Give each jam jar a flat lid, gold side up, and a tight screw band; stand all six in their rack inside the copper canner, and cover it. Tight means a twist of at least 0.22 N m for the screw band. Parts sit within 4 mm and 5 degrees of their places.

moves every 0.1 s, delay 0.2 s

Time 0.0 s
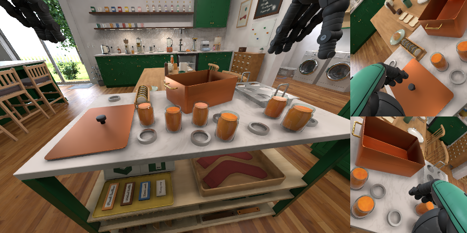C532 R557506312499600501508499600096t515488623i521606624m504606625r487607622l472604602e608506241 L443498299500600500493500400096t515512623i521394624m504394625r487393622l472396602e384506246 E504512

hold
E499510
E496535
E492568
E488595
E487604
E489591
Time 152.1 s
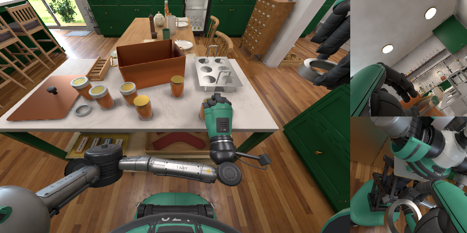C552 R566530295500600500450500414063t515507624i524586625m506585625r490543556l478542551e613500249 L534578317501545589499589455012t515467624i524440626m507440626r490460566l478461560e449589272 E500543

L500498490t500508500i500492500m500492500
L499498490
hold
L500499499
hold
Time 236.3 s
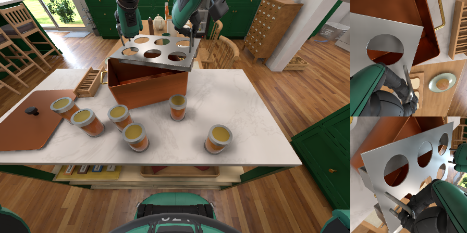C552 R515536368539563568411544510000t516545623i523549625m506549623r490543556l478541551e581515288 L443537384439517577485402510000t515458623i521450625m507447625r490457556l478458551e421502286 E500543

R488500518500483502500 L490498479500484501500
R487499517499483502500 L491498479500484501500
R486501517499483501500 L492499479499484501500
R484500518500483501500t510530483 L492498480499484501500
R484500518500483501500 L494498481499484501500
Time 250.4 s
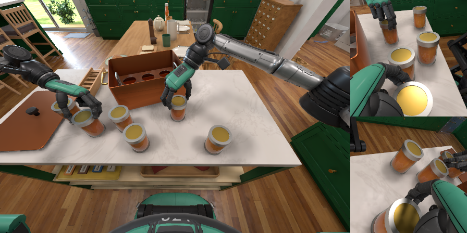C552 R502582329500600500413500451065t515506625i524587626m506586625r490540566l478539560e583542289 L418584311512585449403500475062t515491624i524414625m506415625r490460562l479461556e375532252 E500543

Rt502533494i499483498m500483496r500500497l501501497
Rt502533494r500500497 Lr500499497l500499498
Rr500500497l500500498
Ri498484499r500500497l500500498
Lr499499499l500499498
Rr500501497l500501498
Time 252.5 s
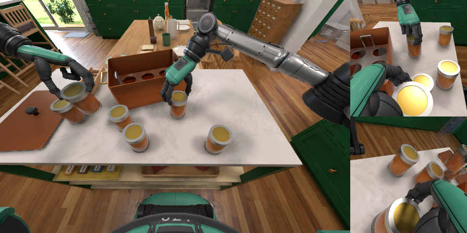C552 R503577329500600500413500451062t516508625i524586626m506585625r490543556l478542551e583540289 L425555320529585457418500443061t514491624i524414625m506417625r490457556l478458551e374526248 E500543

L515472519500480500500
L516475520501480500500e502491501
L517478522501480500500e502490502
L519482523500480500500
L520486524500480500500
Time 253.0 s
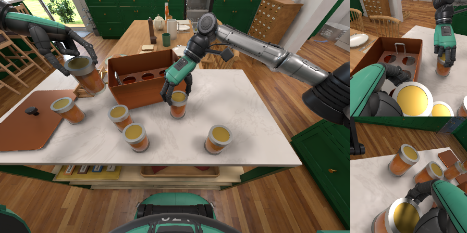C552 R503577329500600500413500451062t516508625i524586626m506585625r490543556l478542551e583540289 L433544330542585469440500420061t514491624i524414625m506417625r490457556l478458551e375523248 E500543

L521488526501480500500t506467494
L522490527501479500500
L523493527501479500500
L523495528501480500500e510484513
L524496529501480500500e513483517
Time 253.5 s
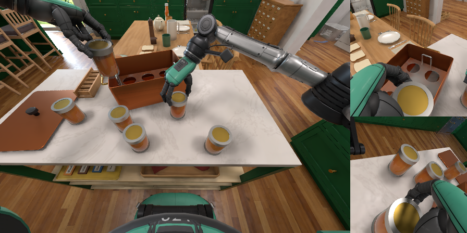C552 R503578329500600500413500451062t516508625i524586626m506585625r490543556l478542551e583540289 L445539344550585485473499404061t516491625i524414625m506417625r490457556l478458551e378519254 E500543

L525497530500480500500e516482520
L526499531500480500500e519482522
L526499531501479500500t503467494e523479523
L525501530501479501500e526479523
L525500530501479501500e531478524
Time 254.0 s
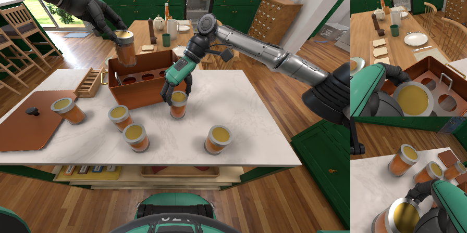C552 R503577329500600500413500451062t516508625i524586626m506585625r490543556l478542551e583540289 L458538361552585504508499400061t516491625i524414625m506417625r490457556l478458551e387509264 E500543

R500498499 L525502530500480500500e534481525
L525502530500480500500e539482526
L525503530501479501500
L525505530501479501500
L525507530500479501500
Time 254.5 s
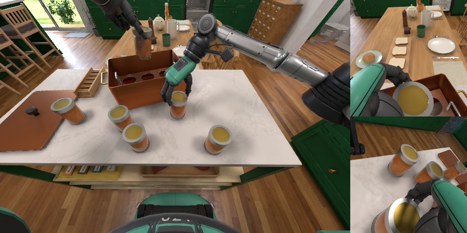C552 R502577329500600500413500451062t516508625i524586626m506585625r490543556l478542551e583540289 L472540379547585524546500411061t516491625i524414625m506417625r490457556l478458551e405500277 E500543

L524507529500480501500
L522509527500481501500
L518508522501484501500t502467494i497519498m501512498
L514507517501487500500
L509504511501491500500
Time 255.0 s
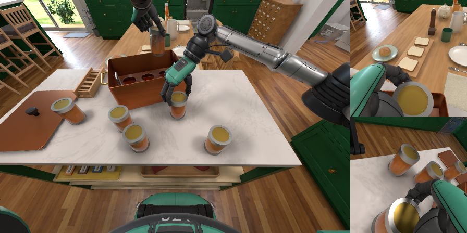C552 R502578329500600500413500451062t516508625i524586626m506585625r490543556l478542551e583540289 L483545393537585537571500430061t515491625i524414625m506417625r490457556l478458551e430501288 E500543

hold
L500498500
hold
hold
hold
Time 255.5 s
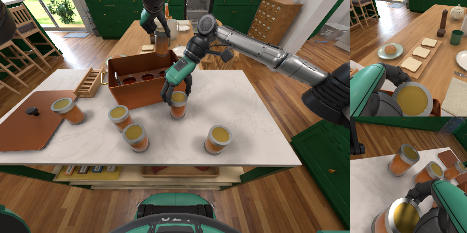C552 R502577329500600500413500451062t516508625i524586626m506585625r490543556l478542551e583540289 L485546396535585539575500434061t514491624i524414625m506417625r490457556l478458551e437503291 E500543

hold
L499498498
R500497498
hold
Lt505467494
hold
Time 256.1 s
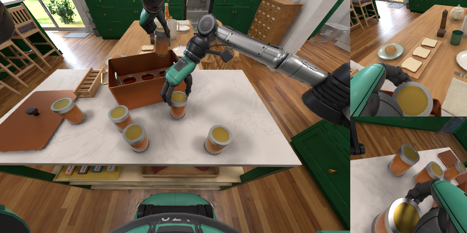C552 R502577329500600500413500451062t516508625i524586626m506585625r490543556l478542551e583540289 L485546396535585539575500434061t514491624i524414625m506417625r490457556l478458551e437503290 E500543

hold
L500506497501500499500e494505502
R500498499 L501514496503500498500e488510503
L501523497503500497500e489512504
L500526498e493511504
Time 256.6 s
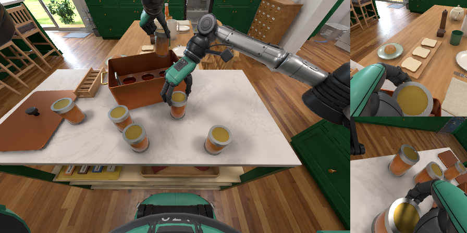C552 R503577329500600500413500451062t516508625i524586626m506585625r490543556l478542551e583540289 L485550395536584541575500434061t515491625i524414625m506417625r490457556l478458551e434505291 E500543

L500531498e497511504
L500531498e498510503
L500529498e501511504
L499525499e501509503
L500521499
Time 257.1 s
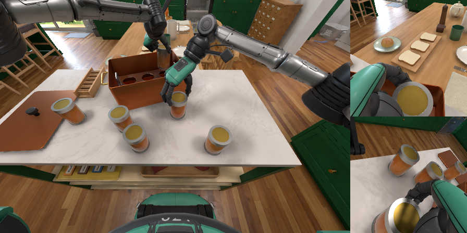C552 R503577329500600500413500451062t516508625i524586626m506585625r490543556l478542551e583540289 L485565395537583542575500434061t515491625i524414625m506417625r490457556l478458551e433511293 E500543

L500518499
L500517498
L499517498
L498520497
L497524497499499500500
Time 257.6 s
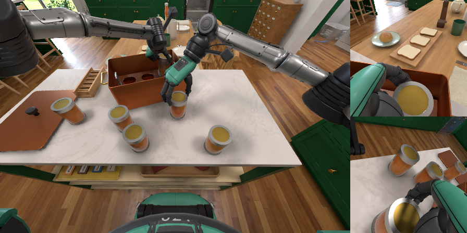C552 R502577329500600500413500451062t516508625i524586626m506585625r490543556l478542551e583540290 L486574395537582543575500434061t516491625i524414625m507417625r490457556l478458551e433515295 E500543

L496525498
L495522499t496466494i499515499m498514498
Ri497483498m500484497 L494518499
hold
hold
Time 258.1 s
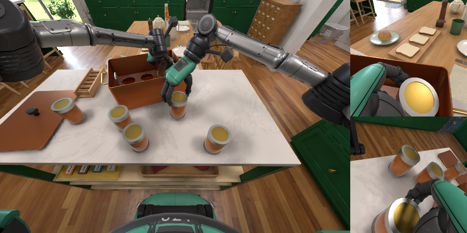C552 R502577329500600500413500451062t516508625i524586625m506585625r490543556l478542551e583541290 L486579395538581544575501434060t520492625i525418625m509417625r490457556l478458551e433518296 E500543

hold
Lt501469493i498520497m498519496
L496505498
L496498498i497519497m498518496e500495499
L497488498t502467492
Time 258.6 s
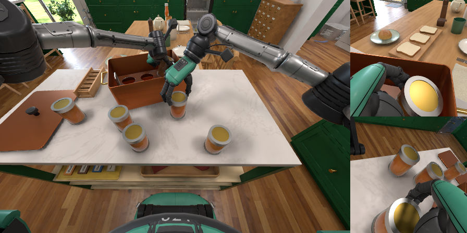C552 R502577329500600500413500451062t516508625i523586625m506585625r490543556l478542551e583540290 L485580395537582544575501434053t518487625i525419625m508418625r490457556l478458551e433518295 E500543

L498478499
L499469499
L500466498
L500467498e498486496
L500468499e500487496
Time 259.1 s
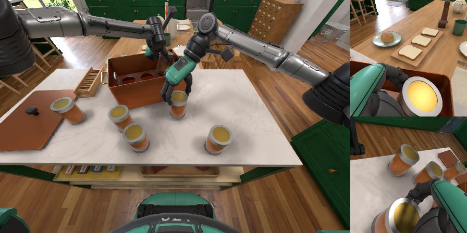C552 R503577329500600500413500451062t516508625i523586625m506585625r490543556l478542551e583540289 L485568394537583542576500434053t517487625i523419625m506419625r490457556l478458551e432513294 E500543

L500469499e500488496
L500472499e501490497
L500477499e501491497
L500486498
L500496498
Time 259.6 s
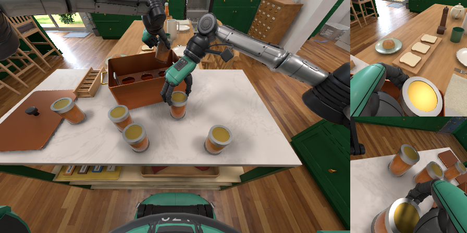C552 R503577329500600500413500451062t516508625i523586625m506585625r490543556l478542551e583540289 L485556395537583542576500435053t517487625i523419625m506419625r490457556l478458551e432508292 E500543

hold
hold
hold
hold
L499502498502501498500
L498507498503502495500
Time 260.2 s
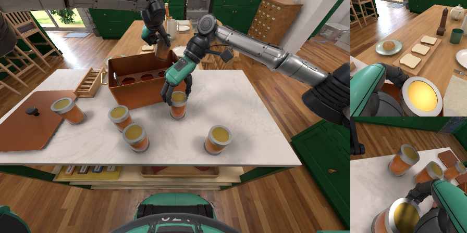C552 R502577329500600500413500451062t516508625i523586625m506585625r490543556l478542551e583540289 L485555395537583542576500435053t517487625i523419625m506419625r490457556l478458551e432507292 E500543

Rt500533494 L496511497504503493500
L495512497505503492500
L496514497505504492500t504467492
L496514497505504492500
L496515496505504491500e483508497
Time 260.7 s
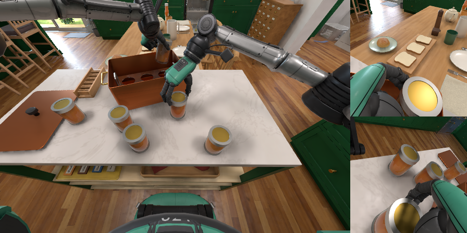C552 R503577329500600500413500451062t514508625i523586625m506585625r490543556l478542551e583540289 L484561394547576546573496431053t517487625i523419625m506419625r490457556l478459551e424510291 E500543

L496515496505503491500
L496514497505504491500
L496513497505504492500
Rt503533494m500483497 L497512497504503493500e484521498
L498509497504502494500t501467492e486520498
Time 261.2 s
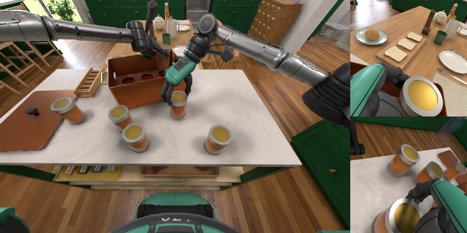C552 R502577329500600500413500451062t514508624i523586625m506585625r490543556l478542551e583540289 L483569393561563548566492426053t519487625i523419625m506420625r490457556l478458551e415516290 E500543

L498504498e492513499
L499501498501501498500e496504499
L501497499
hold
hold
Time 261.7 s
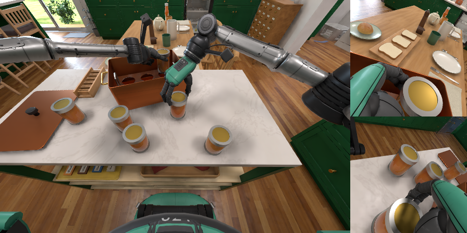C552 R503577329500600500413500451062t514508625i523586625m506585625r490543556l478542551e583540289 L482572393567557548564490423053t518487625i523419625m506419625r490457556l478459551e411522289 E500543

hold
hold
hold
L500501499
L500504499501500500500e498510501
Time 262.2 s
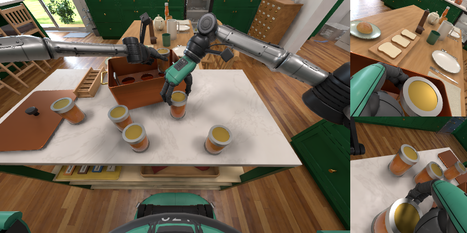C552 R503577329500600500413500451062t514508625i523586625m506585625r490543556l478542551e583540289 L482572393567557548564490423053t518487625i523419625m506419625r490457556l478458551e411522289 E500543

L500506499502500500500e497514501
L499507499e497513500
L499506499
L499505499
L500506499501500500500
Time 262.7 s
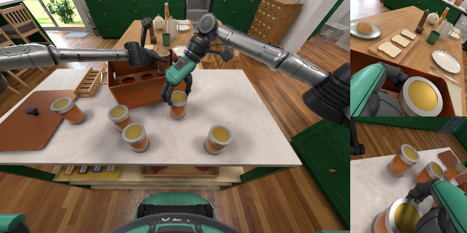C552 R503577329500600500413500451062t514508625i523586625m506585625r490543556l478542551e583540289 L482576393567556549564491423053t518487625i523419625m506419625r490457556l478458551e411527289 E500543

L500506499
Rt504533494 L500506499
L500504499
L500503499
hold
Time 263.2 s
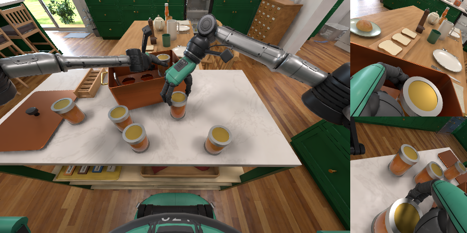C552 R503578329500600500413500451062t515508625i523586625m506585625r490543556l478542551e583540289 L482580393567556549564492423053t518487625i523419625m506419625r490457556l478458551e411530290 E500543

hold
hold
L500502498
Rt501533494i499484499m500484497 L500506499
L500509499e499512500
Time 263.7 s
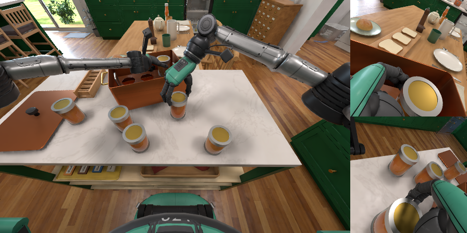C552 R503577329500600500413500451062t516508625i523586625m506584625r490543556l478542551e583540289 L482581393567556549564492423053t518487625i523419625m506419625r490457556l478458551e411530290 E500543

L500509499e499515500
L499510499t501467492e498514499
L500507499501500499500e500512500
L502504500e501510500
L503500501e502507501
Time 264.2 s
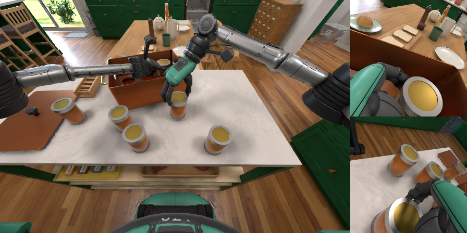C552 R503577329500600500413500451062t516508625i524586625m506585626r490543556l478542551e583540289 L482587393567555550564492423053t517487625i523419625m506419625r490457556l478458551e411537290 E500543

Rt500532494i498483499 L503500501
L502501500
hold
hold
hold
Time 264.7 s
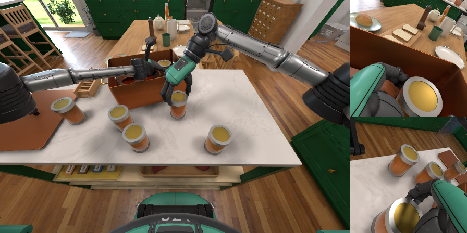C552 R503577329500600500413500451062t515508624i524586626m506585626r490543556l478542551e583540289 L483587394567555550564492423053t517487625i523419625m506419625r490457556l478458551e412539290 E500543

Lt501475495i499514498m500512498
L501498499t500491500i500505500m500504500
Lt500501500i500499500m500499500
Lt500501500i500499500m500499500
Lt500501500i500498500m500498500
L501499500t500502500i500498500m500498500
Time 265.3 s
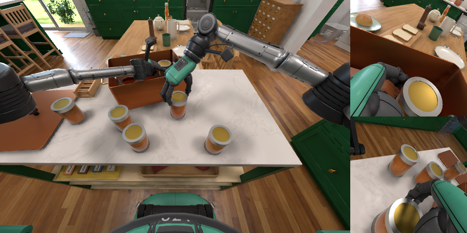C552 R503577329500600500413500451062t515508624i524586626m506585626r490543556l478542551e583540289 L483587394567555550564492423057t517489625i523417626m506417625r490457556l478458551e412538290 E500543

Lt500506500i500495500m500495500r500501501l500501501
Lt499510500i500490500m500489500r500500503
Lr500501505l500501504
Lm500495500r500503505
Lr500502505l501501506
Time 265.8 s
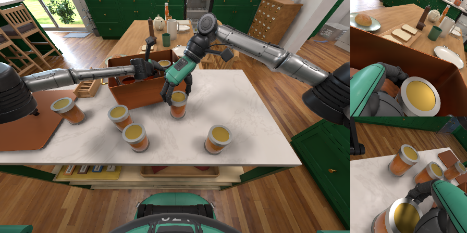C552 R502577329500600500413500451062t515508624i524586626m506585626r490543556l478542551e583540289 L484587394567555550564492423073t516497625i523409626m506409625r490457558l478459552e412539290 E500543

Lm500501500r500501504
Ll501501504
Lr500500502
hold
Lt499499500r500500501
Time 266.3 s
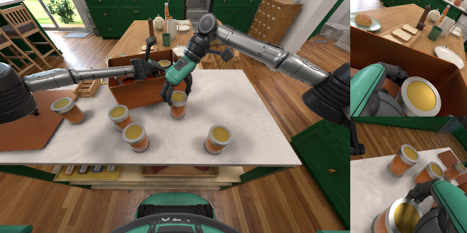C552 R502577329500600500413500451062t515508624i524586626m506585626r490543556l478542551e583540289 L483587394567555550564492423079t515500625i523406626m506407625r490460566l479461559e412539290 E500543

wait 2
R499488502500504500500 L494484495
R499476505500508500500 L488468490
R498464508500512500500e501482500 L485452486499500501500e479473488
R498459510500515499500e501478500 L486449480497500503500t500503500i501497500m500497500e480468487
R497455514500518499500e499477500 L484460466494500508500e476468482
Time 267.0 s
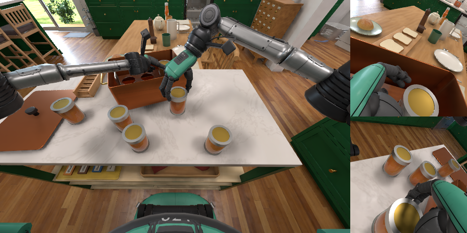C552 R502569331500600499408500460062t515508624i524586626m506585626r490543556l478542551e583537289 L479576391567556550564492424078t515500625i523406626m506407625r490460566l479461560e406533287 E500543

R497456517500520500500e497478501 L480479450490500513500e473474477
R496458521501520500500e494478501 L477489442488500515500e473478474
R495464524501520500500e492479501 L477493440487500516500e477482473
R494471527500520500500 L477495439487500516500e479486476
R494477531500520500500 L478496440487500516500e483488476
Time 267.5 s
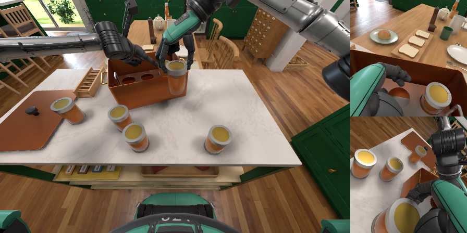C552 R500547342500600499400500497062t515508624i524586626m506585626r490543556l478542551e581525290 L467564363550577539566494426084t515503625i524404626m506404625r490460566l479461560e393520276 E500543

R493484536501520500500 L478496440487500516500e486488478
R492491539501520500500 L478497440486500517500
R492499540501519499500 L477498440486500517500
R492502540501517499500 L478500442486500517500
R493505534501514500500 L480509445485499518500e496493491
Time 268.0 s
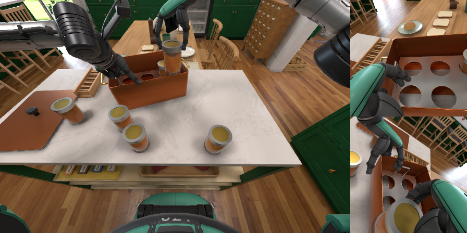C552 R497542359500600499404500529062t515508624i524586626m506585626r490543556l478542551e569519293 L455563335528593522568497427084t515503625i524404626m506404625r490460566l479461560e384515264 E500543

R495505527501511500500 L483517452485499518500
R498503516 L490525469487499515500
L496527486490500511500
R500499500501500500500 L499519496495500507500
L500507498498500503500
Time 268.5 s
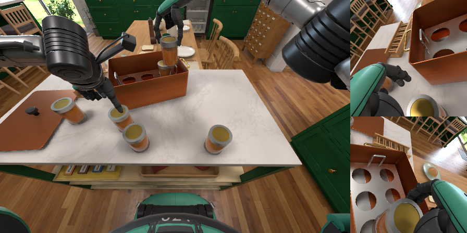C552 R495544371500600499410500543062t515508624i524586626m506585626r490543556l478542551e558518294 L447573315502600502569500428084t515503625i524404626m506404625r490460566l479461560e385514265 E500543

hold
hold
hold
R500499500
hold
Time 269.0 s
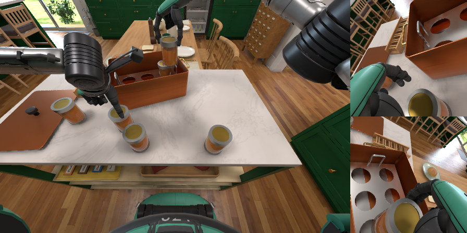C552 R495544371500600499410500543062t515508624i524586626m506585626r490543556l478542551e559519294 L447575315500600500569500428084t515503625i524404626m506404625r490460566l479461560e386514266 E500543

L501499500
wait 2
L500500499
hold
R500502499 L501504498
R499510499 L502512496
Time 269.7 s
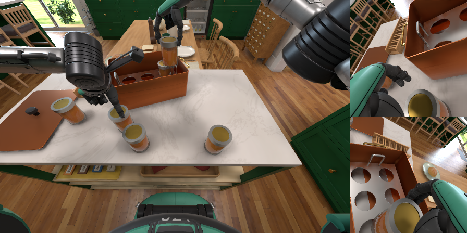C552 R495544371500600499410500543062t515508624i524586626m506585626r490543556l478542551e559519294 L447575315500600500569500428084t515503625i524404626m506404625r490460566l479461560e386514266 E500543

R499520499500501501500 L502519496t500496500i500504500m500505500
R499527499 L501520498
R500531499t503533494m501483497e511513501 L500514499i500504500m500505500e501502502
R500531499e509512500 L500506499t500497500i500504500m500505500
R500527499 Lt500497500i500504500m500505500
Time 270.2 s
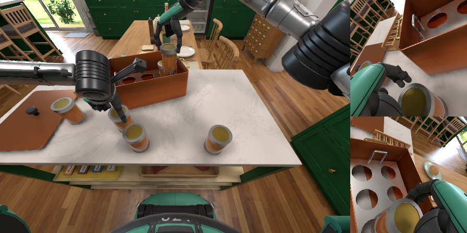C552 R494554371499600500410500544062t515508624i524586626m506585626r490543556l478542551e563524295 L448582314500600500569500428077t515499625i524407626m506408625r490460566l479461560e387517268 E500543

R500522498 Lt500497500i500504500m500505500
R500514499 Lt500497500i500504500m500505500
R500506500 Lt500497500i500504500m500505500
R500499499 Lt500497500i500499500m500499500
Lt500501500i500499500m501500500
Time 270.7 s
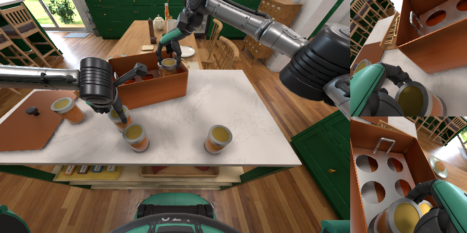C552 R494566371499600500410500544062t515508624i524586626m507585626r490543556l478542551e565529295 L448583314500600500569500428067t515495625i524413626m506414625r490460566l479461560e387516268 E500543

Lt501489500i499506500m500506499r500500499l500500499
Lt501477498i499513499m500513498r500500497l500500497
Lt502468496i499517499m499517497l501500497
Lt502469495r500500497
Lt502468494i499517498m500518496r500500497l501499497
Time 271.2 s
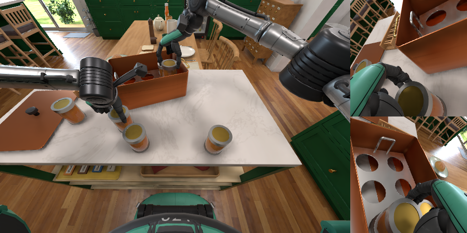C552 R494566371499600500410500544062t515508624i524586626m507585626r490543556l478542551e565529295 L448583314500600500569500428062t515492625i524414625m506416625r490460563l479461557e387516268 E500543

hold
Lr500500497l500500498
R500501500 L500494499t502468495r500499497l500500498
R501506501 L501485499
R501511501 L500482500
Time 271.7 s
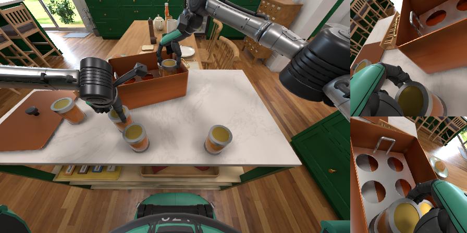C552 R494567371499600500410500544062t515508624i524586626m507585626r490543556l478542551e565529295 L448582314500600500569500428062t515492624i525415625m506416625r490459559l479460553e387516268 E500543

R501516500 L500486500i498516499m500516497r499499498l500499499
R501519499
R501519499
R500517499 Lr500499499l500499499
R500513499
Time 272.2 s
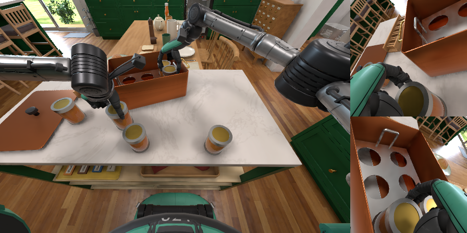C552 R495577371499600499410500544062t515508624i524586626m507585626r490543556l478542551e565534295 L448578314500600500569500428062t515492624i524415625m507416625r490458557l478459552e386515267 E500543

R500508498
hold
R500499499
hold
hold
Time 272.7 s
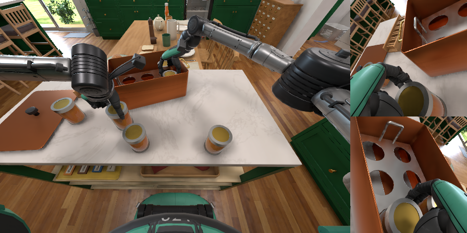C552 R495580371499600500410499544062t515508624i524586626m507585626r490543556l478542551e566536295 L448578314500600500569500428062t515492624i524415625m507416625r490458556l478458551e387515267 E500543

R501499500
R502498500
R502498500
R502498500
R502498500
R502499500
hold
